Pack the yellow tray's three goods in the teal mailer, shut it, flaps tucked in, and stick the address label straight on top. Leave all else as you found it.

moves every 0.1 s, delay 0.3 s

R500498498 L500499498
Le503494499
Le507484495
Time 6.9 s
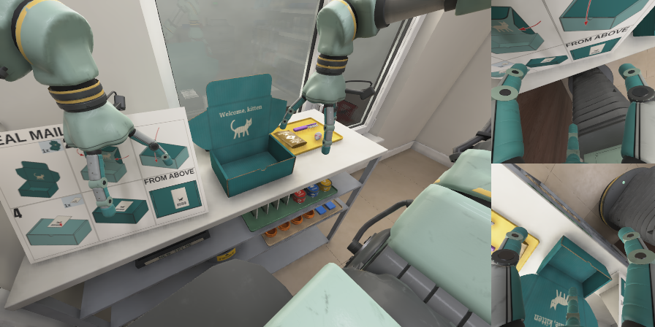C541 R544565359500600500420500441142t500418647i571541647m429541647e588489306 L440566315500600500580500560142t500582647i571459647m429459647e399514258

Le512474492
Le516470490
R500499499 Le519468490
Le521469490
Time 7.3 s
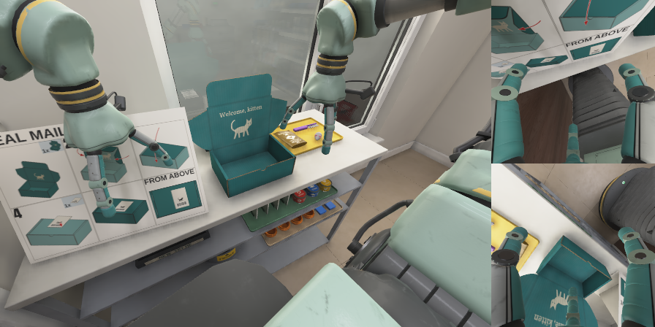C541 R544565359500600500420500441142t500418647i571541647m429541647e588489305 L440566314500600500580500560142t500582647i571459647m429459647e399512257

Le524469491
Le526471492
Le525475494
hold
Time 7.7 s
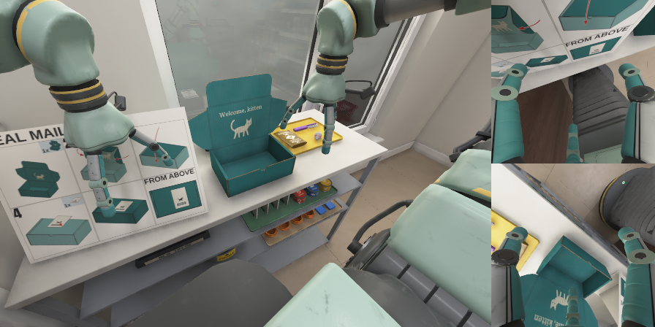C541 R544565359500600500420500441142t500418647i571541647m429541647e588489306 L440566314500600500580500560142t500582647i571459647m429459647e407499252

hold
hold
hold
L503499494500489500500t500496500i496502500m504502500
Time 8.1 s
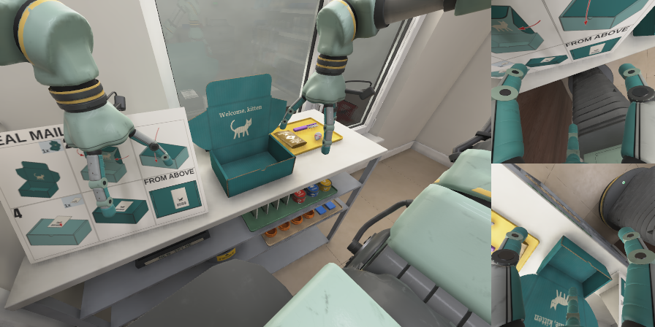C541 R544565359500600500420500441142t500418647i571541647m429541647e588489306 L439566315500600500580500560142t500582647i571459647m429459647e413493251

R500498498 L507499489500478500500t500488500i489506500m511506500
L510498484500469500500t500488500i490506500m510506500e507490492
L511498483501467500500t500490500i491506500m509506500
L511498483500466500500t500493500i491506500m509506500
L511499483500466500500t500495500i490506500m510506500
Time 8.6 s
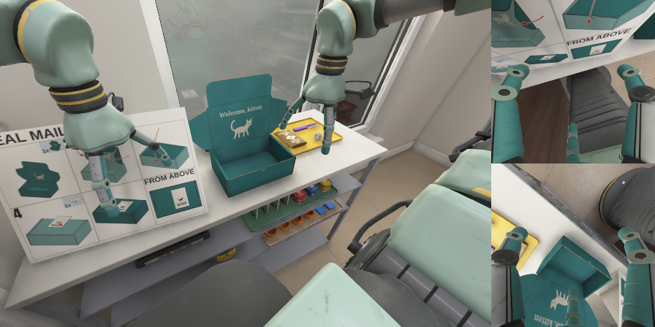C541 R544565359500600500420500441142t500418647i571541647m429541647e588489306 L441566313500600500571500571132t500574647i564463647m436463647e414491249

L510499484500466500500t500495500i490505500m510505500
L510499484500468500500t500494500i490505500m510505500
L507499488500477500500t500493500i490505500m510505500
Lt500492500i490506500m510506500
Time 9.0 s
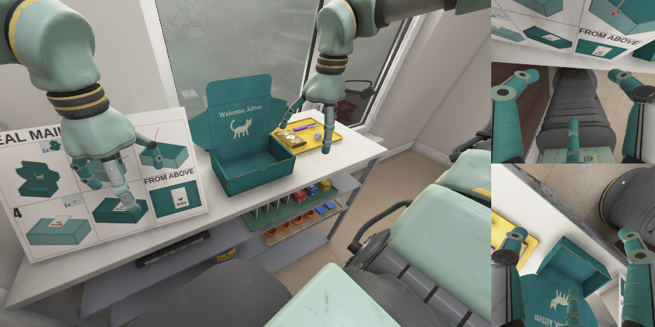C541 R544565359500600500420500441142t500418647i571541647m429541647e588489306 L444565309500600500543500590111t500565647i554469647m446469647e416487246

Lt500492500i490506500m510506500
Lt500491500i490506500m510506500
Lt500491500i496503500m504503500
Lt500492500i496503500m504503500
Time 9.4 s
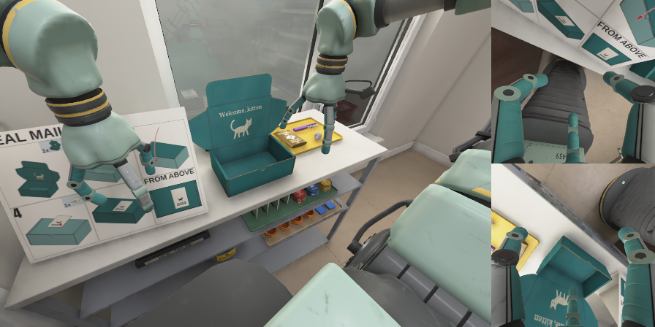C541 R544565359500600500420500441142t500418647i571541647m429541647e588489306 L447566305500600500515500599089t500558647i543475647m457475647e418485244

Lt500489500
Lt500497500i494503499m506503499
L500498497t500498500i498500500m502500500
Lt500496499i496502499m504502499
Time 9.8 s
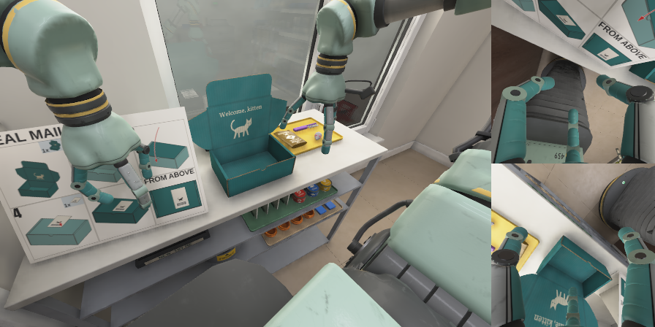C541 R544565359500600500420500441142t500418647i571541647m429541647e588489306 L447566305500600500514500599070t500547647i535480647m465480647e418485244

Lt500487497i488507496m512507496
L500498498t500498500i500501500m500501500
Lt500500501i504498501m496498501
Lt500504501
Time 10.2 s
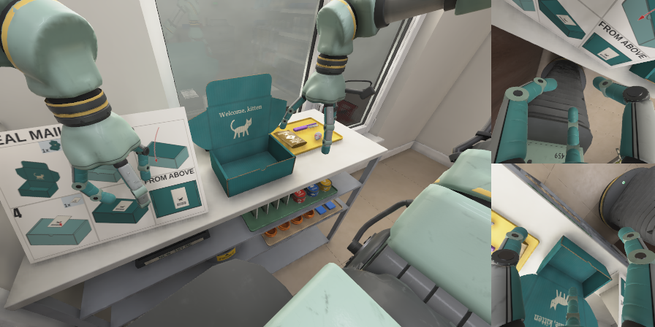C541 R544565359500600500420500441142t500418647i571541647m429541647e588489306 L447565304500600500514500599059t500540647i531482646m469482646e418485244

hold
B500499500
B500494499
B499485498
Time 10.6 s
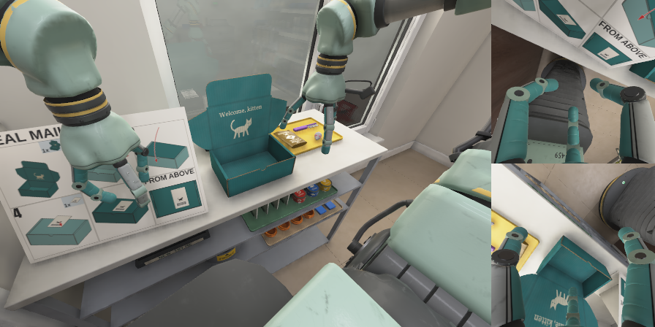C541 R544565359500600500420500441142t500418647i571541647m429541647e588489306 L447565304500600500514500599057t500538647i531482647m469482647e418484244

B498476497
B497469496
B497462494
B497455493
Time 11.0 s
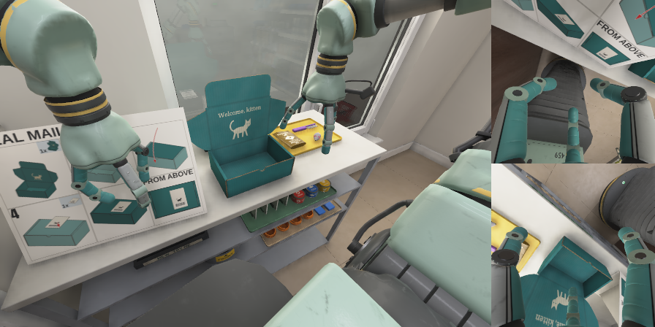C541 R545565359500600500420500441142t500418647i571541647m429541647e590489307 L447565305500600500514500599059t500538646i533481647m467481647e419485245

B496448493
B496443492
L501499499 B495440491
B495437491
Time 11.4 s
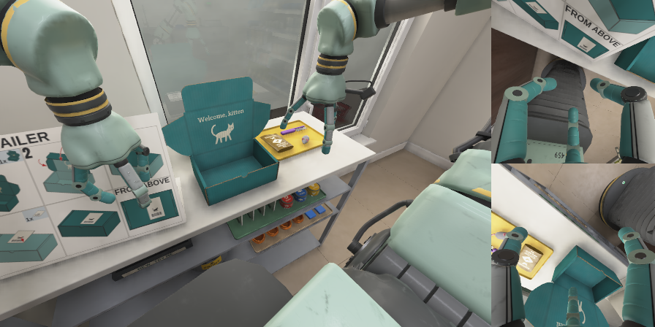C541 R544565359500600500420500441142t500418647i571541647m429541647e589489306 L447565304500600500514500599060t500538646i533481647m467481647e419485244

B495435491
B495434491
B495434490
B495435491
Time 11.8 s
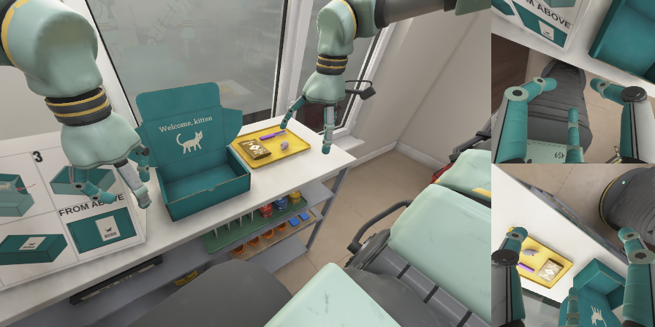C541 R544565359500600500420500441142t500418647i571541647m429541647e592489307 L447565304500600500514500599060t500538646i533481647m467481647e421484246

B495438491
B496442492
B496447492
B496452493
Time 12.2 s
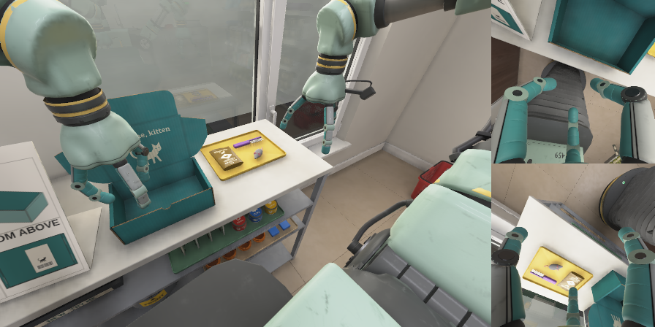C541 R544565359500600500420500441142t500418647i571541647m429541647e591489307 L447565304500600500514500599060t500538646i533481647m467481647e420484245

B497458494
B498465495
B498473496
B498482498
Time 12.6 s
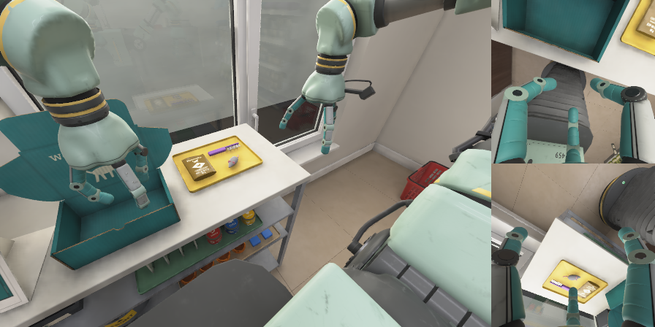C541 R544565358500600500420500441142t500418647i571541647m429541647e589489306 L446565304500600500514500599060t500538646i533481647m467481647e419484244

B499490499
hold
hold
hold
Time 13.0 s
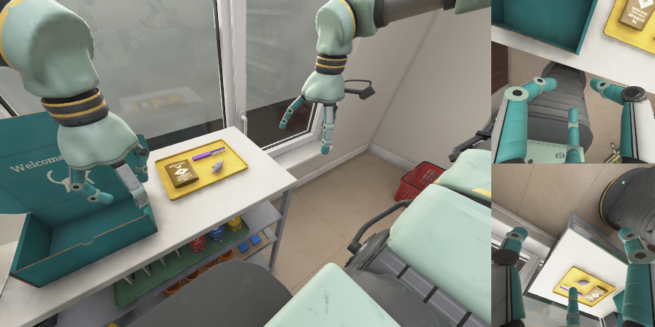C541 R543565358500600499420499441142t500418647i571541647m429541647e587489305 L446565304500600499514501599060t500538646i533481647m467481647e417484243

hold
hold
hold
hold
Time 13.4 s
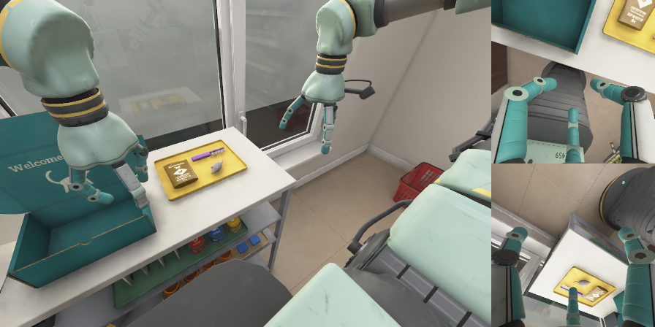C541 R544565359500600500420500441142t500418647i571541647m429541647e588489306 L447565304500600500514500599060t500538646i533481647m467481647e418484244

hold
hold
hold
R502499499500500501500
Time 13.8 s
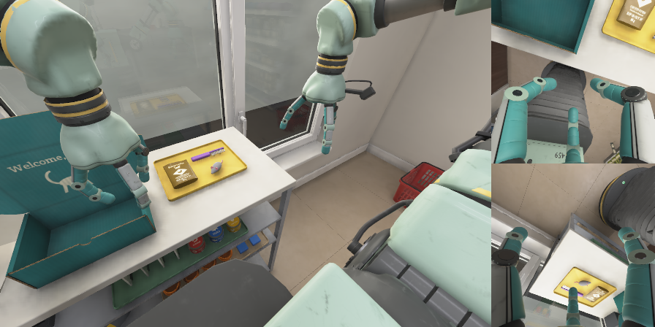C541 R544565359500600500420500441142t500418647i571541647m429541647e588489306 L447565304500600500514500599060t500538646i533481647m467481647e418484243

R505498498500500502500
R507498497500500503500
R509498496500499504500
R511498496500499505500
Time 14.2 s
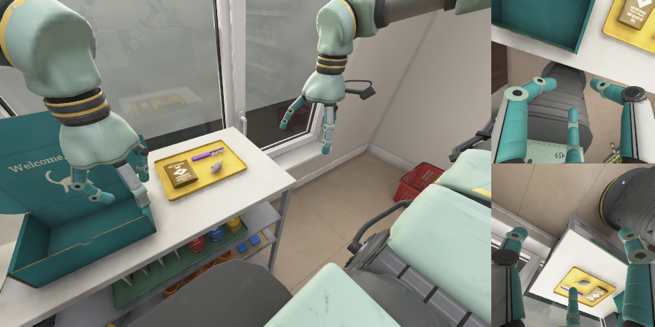C541 R544565359500600500420500441142t500418647i571541647m429541647e588489306 L447565304500600500514500599060t500538646i533481647m467481647e418484244

R513499495500498506500e520514496
R515500495500498506500e524518495
R515501494500497508500e526521495
R515503494500496509500e527524494
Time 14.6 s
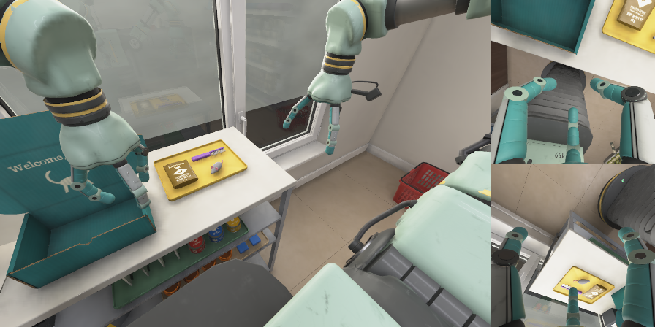C541 R547565358495600499420496440142t500418647i571541647m429541647e592491304 L447565304500600500514500599060t500538646i533481647m467481647e418484244

R513504493499495510500e528528494
R512506492499494511500e528532496
R509508492499493512500e528536497
R506510492500492512500e527539499
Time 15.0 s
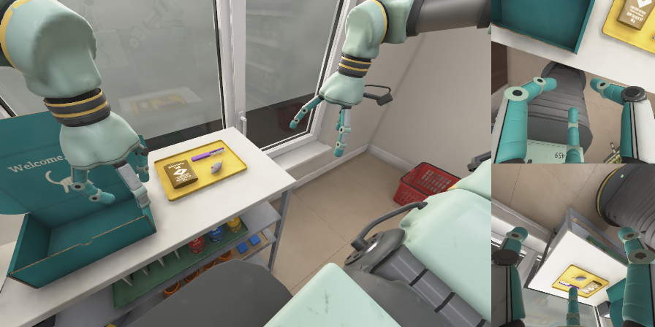C541 R552566357485599499423488437142t500418647i571541647m429541647e604500301 L447565304500600500514500599060t500538646i533481647m467481647e418485244

R502511493500490513500e525542502
R498512493500488514500e522545505
R493513493501486514500e519547508
R488513493501484514500e515550512
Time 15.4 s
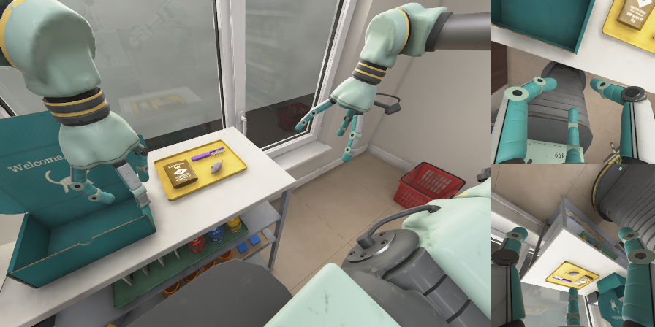C541 R555569355472596496431477431142t500418647i571541647m429541647e613512299 L447565304500600500514500599060t500538646i533481647m467481647e418484244

R482512494502482514500e510550516
R476510495503480515500e504549521
R471508495504479514500e499546524
R467505495505477514500e494546528
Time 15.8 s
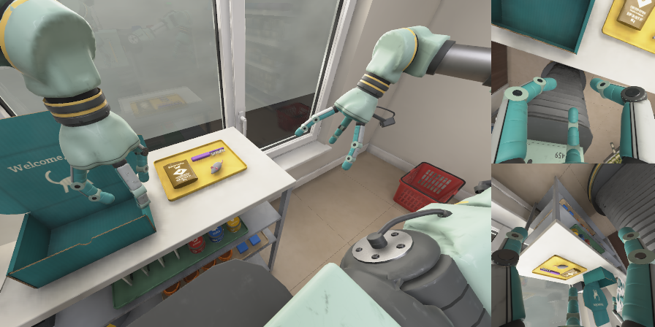C541 R553573353459591492445468423142t500418647i571541647m429541647e618524301 L447565304500600500514500599060t500538646i533481647m467481647e417485244

R463501495506476513500e488541532
R460498495507474512500e483536535
R457496497509473511500e477529538
R454495499509472510500e470526542
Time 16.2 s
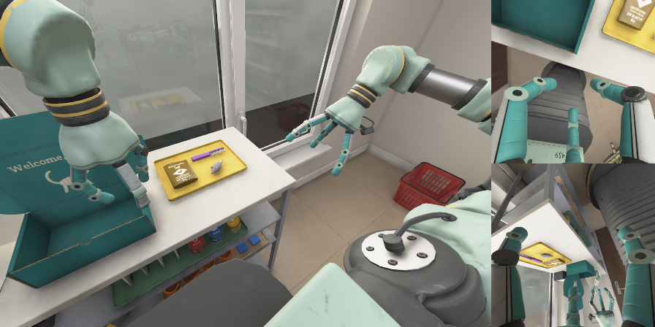C541 R542576351446582482475464410142t500418647i571541647m429541647e618544310 L447565304500600500514500599060t500538646i533481647m467481647e417485244

R452496504510471508500e462519546 Le501501503
R449498508511470507500e454513548
R446498511512469505500e448502549 Le500501503
R444496511514468502500e442492547
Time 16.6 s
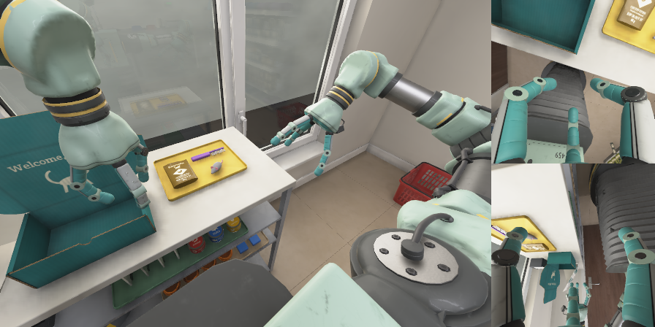C541 R528575350443577472509472404142t500418647i571541647m429541647e609553323 L447565304500600500514500599060t500538646i533481647m467481647e418484243

R446493510515470500500e442482541
R450488508516471498500e441475536
R454485507516472497500e443468529
R458482507517474495500e444463523 L501498498
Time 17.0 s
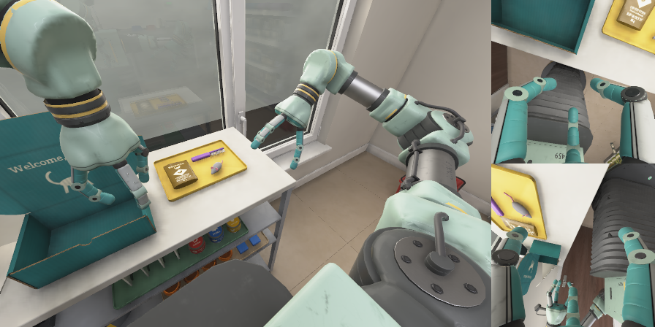C541 R511576353450579463543486411142t500418647i571541647m429541647e591552338 L447566304500600500514500599060t500538646i533481647m467481647e417485243

R461481507517476494500e447459516
R466479507517478492500e449457510
R470477508517480491500e451456505
R475475508517482491500e455455500
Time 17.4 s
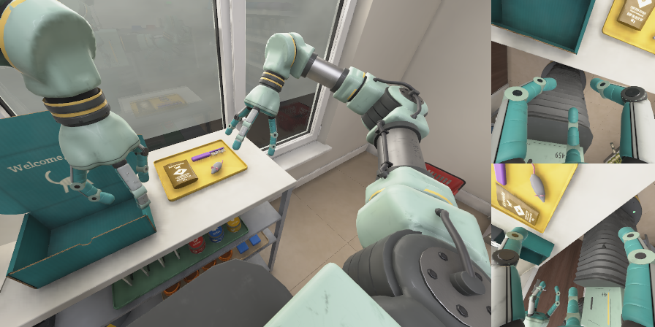C541 R496571356465587465569498428142t500418647i571541647m429541647e573540346 L447565304500600500514500599060t500538646i533481647m467481647e418484243

R479474508516484491500e460457496
R484474507515486491500e465459492
R487474506514488491500e468463490
R490475506513490492500e472467489
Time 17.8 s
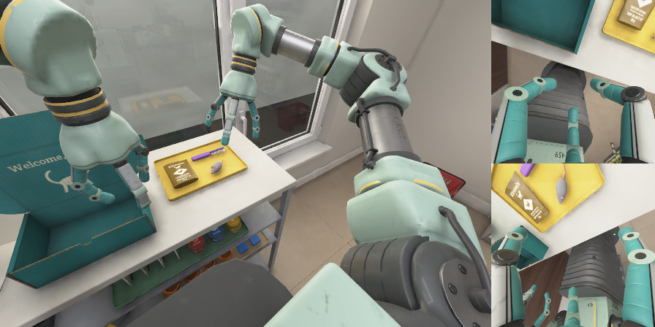C541 R487564360481595476584503446142t500418647i571541647m429541647e559525347 L447565304500600500514500599060t500538646i533481647m467481647e418484243

R492477505512492493500e476471489
R494479504510494494500
R496482503508495495500
R497485502506497496500
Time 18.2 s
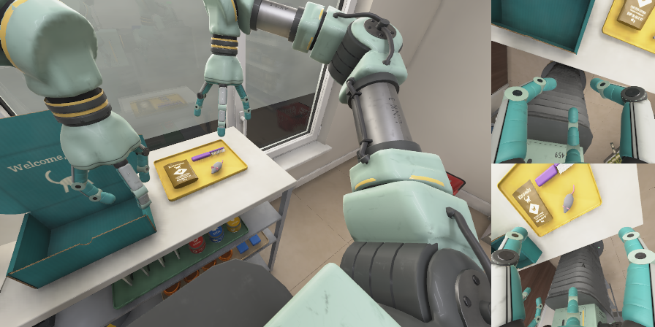C541 R483556363493599490591502459142t500418647i571541647m429541647e550513343 L447565304500600500514500599060t500538646i533481647m467481647e418484243

R498490501504498497500
R499494499
R499497498501499499500
R500498498
